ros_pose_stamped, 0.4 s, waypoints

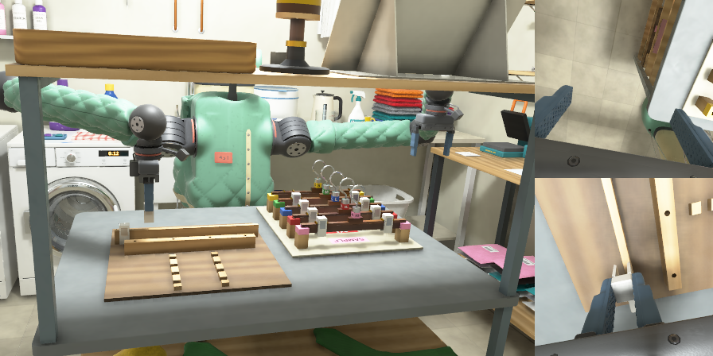R 658 -320 108, 0 0 -100, 100 0 0, 20. L 515 564 208, 0 0 -100, 0 -100 0, 110. Base. Camera 1830 -345 500, -93 26 -26, 26 97 5
right_pose: {position: {x: 0.6576, y: -0.3205, z: 0.1076}, orientation: {x: 0.708, y: 0.706, z: 0.000, w: 0.001}}
right_gripper: {position: 0.0200}
left_pose: {position: {x: 0.5154, y: 0.5643, z: 0.2083}, orientation: {x: -1.000, y: 0.000, z: 0.001, w: 0.000}}
left_gripper: {position: 0.1100}
base: {forward: 0.0000, left: 0.0000, turn_left: 0.000}

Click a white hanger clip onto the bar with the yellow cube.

right_pose: {position: {x: 0.6173, y: -0.1834, z: 0.1436}, orientation: {x: 0.708, y: 0.707, z: -0.001, w: 0.001}}
right_gripper: {position: 0.0014}
left_pose: {position: {x: 0.5159, y: 0.5649, z: 0.2078}, orientation: {x: -1.000, y: 0.000, z: 0.001, w: 0.000}}
base: {forward: 0.0000, left: -0.0001, turn_left: 0.000}
